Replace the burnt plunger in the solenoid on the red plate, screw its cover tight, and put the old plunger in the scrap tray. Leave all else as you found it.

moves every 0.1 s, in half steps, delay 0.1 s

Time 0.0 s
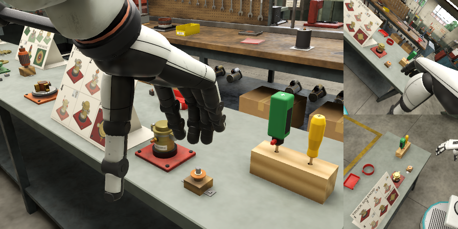C524 R492557344500600499555500583136t521485675i530648677m506649678r482650673l460647646e376503314

hold
B503497500
B510490500
B520480500
B530470500
B537463500
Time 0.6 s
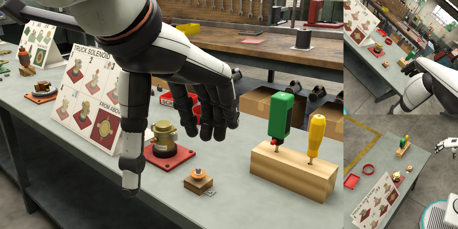C524 R500557345501600499555500583136t521484675i530648677m506649678r482650673l460647646e381503316

B541459500
B543457500
B542458501
B538462501
B531468500
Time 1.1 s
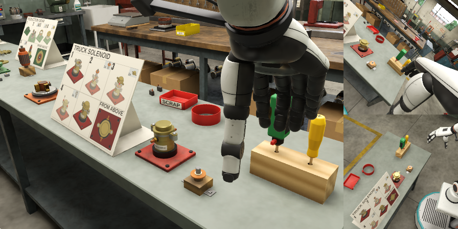C524 R532557352500600499555501583136t521484675i530648677m506649678r482650673l460647646e412503322

B524475500
B514486500
hold
hold
hold
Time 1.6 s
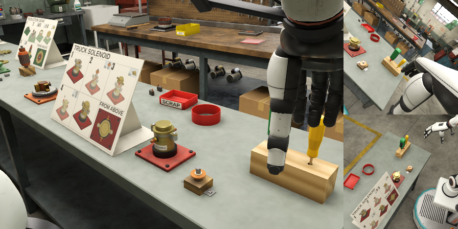C524 R543557354500600499555501583136t521484675i530648677m506649678r482650673l460647646e427503325

hold
hold
R499502510500492497500t500504501i500496501m500496500r500496500l500497502
R499502521501484496500t500510501i500490501m500490500r500490500l500493504
R498504531500476494500t500511501i500488501m500488500r500488500l500492504
R498506537501472493500t500512500i500488500m500488500r500488500l501492504
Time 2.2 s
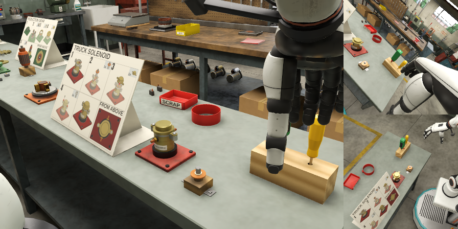C524 R543557356502600499550499586134t521489676i530643678m506645678r482645673l460644648e427503325

R498506540503470491500t500512500i500489500m500488500r500488500l501492503
R498506540503468491500t500512500i500489500m500488500r500488500l500494503
R498506540503468491500t500513500i500489500m500488500r500488500l500493503
R498506540503470491500t500512500i500489500m500488500r500488500l500491503
R498506537503470491500t500511500i500489500m500488500r500488500l501487502
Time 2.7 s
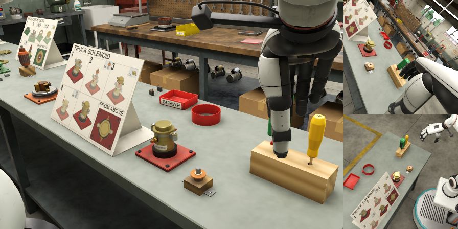C524 R543559368510599502520496598091t521511677i530622678m506623678r482623673l461631654e433502323

R498506537503470491500t500510500i500489500m500488500r500488500l500490501
R499510538501470493500t500510500i500490500m500490500r500495500l500489500
R498510540501470493500t500505500i500497500m500499500r500495500l500492500
R498512542503470491500t500498500i500498500m500499500r500498500l500500499
R497514544503470491500t500502500i500498500m500498500r500497500l500498500
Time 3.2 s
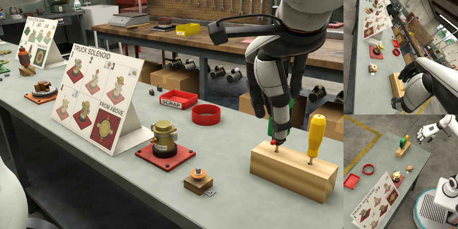C524 R543561378516598506494495600064t521524677i530609678m506609678r482611673l461614655e439501324

R497520544501470493500t500508499i500493499m500496499r500498500l500498500
R500524547503470494500t500502500i500499500m500498500l500497500
R500528550504470493500t500503500i500498500m500498500l500498500
R498532551503470491500t500498500i500503500m500500501
R498536554503468491500t500499500
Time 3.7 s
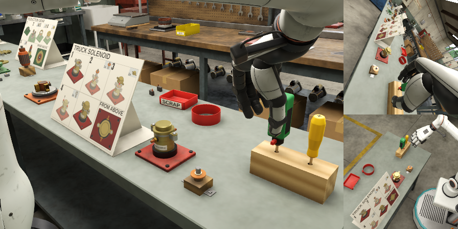C524 R543568393521597513463495593058t521527676i530605678m506607678r482608673l461611655e449501326

R498540557503468491500m500501500
R498540557503470491500
R498542557503472491500
R501544551503474494500
R504546545503478494500
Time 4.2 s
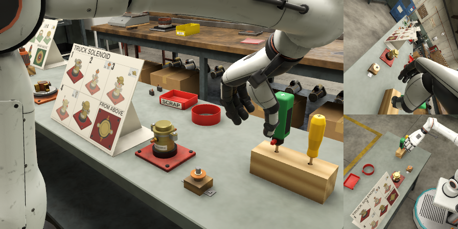C524 R543579408524595521438499578060t521526676i530607678m506607678r482608673l461611655e461503332

R508544535503484494500
R509540525503490497500
R509538517501496499500
R509538514501498499500
R507530510
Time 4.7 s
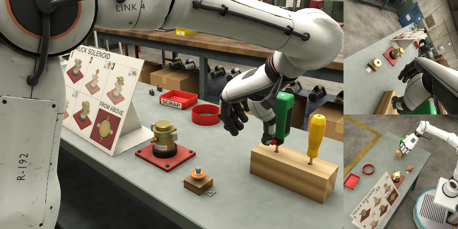C524 R545591417524594524429500570060t521526676i530607678m506607678r482608673l461611655e468505337

R507522507
R503512503
R500504500
R499500499
hold
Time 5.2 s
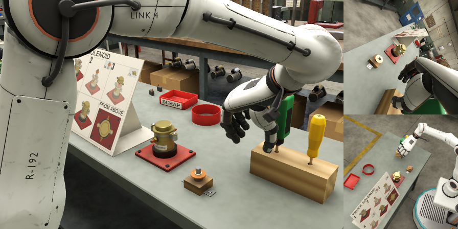C524 R547596419524594524429500570060t521526676i530607678m506607678r482608673l461611655e470506338

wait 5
R497496497
hold
R500498497
hold
R500500500
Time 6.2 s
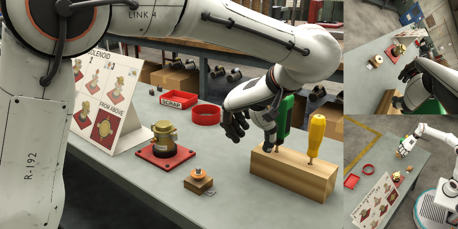C524 R547596418524594524429500570060t521526676i530607678m506607678r482608673l461611655e470506338

R504496504
R512494508
R514494511
R513498512
R512498514
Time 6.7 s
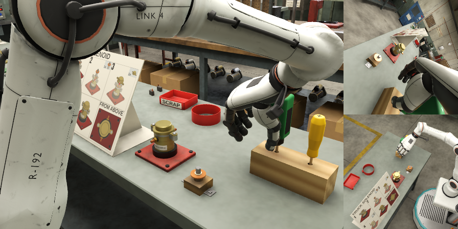C524 R549595420524594524429500570060t521526676i530607678m506607678r482608673l461611655e473507339

R510498512
R507498507t498500500
R501500501
hold
hold
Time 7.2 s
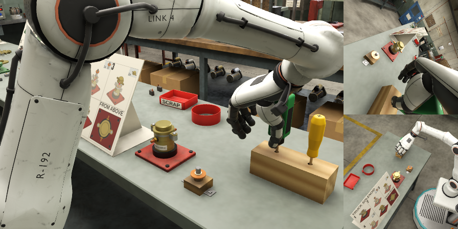C524 R551595423524594524429500570060t522526676i530607678m506607678r482608673l461611655e475508340

R488492486
R480484475499500501500
R489470471490500510500
R506458470481498520500
R522456474475498526500
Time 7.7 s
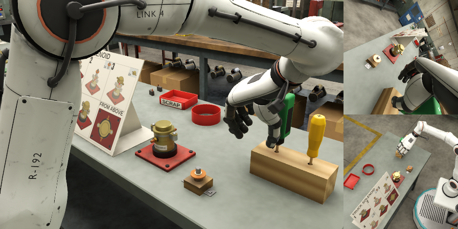C524 R549591417520596520429500570060t521526676i530607678m506607678r482608673l461611655e475507340

R528458480474498525500
R538462492474500525500
R544470506478500520500
R547486523485500513500
R542498534
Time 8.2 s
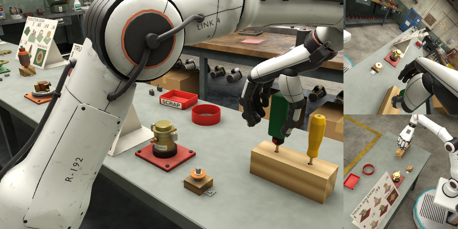C524 R557581415499600500428499569060t521526676i530607678m506607678r482608673l461611655e495521350

R532504533
R522502524
R512500514
R506500506
hold
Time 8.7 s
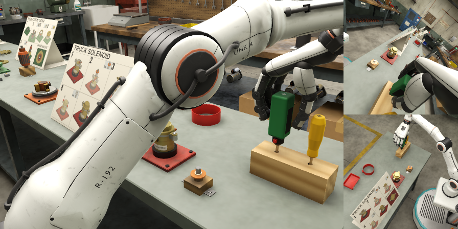C524 R564581421498600498428500569060t521526676i530607678m506607678r482608673l461611655e502529355

hold
hold
hold
R497498497501502499500t500503500i500498500m500497500r500497500l500498500
Rt500505500i500496500m500495500r500495500l500496500
R499496499i500496500m500495500r500495500l500496500
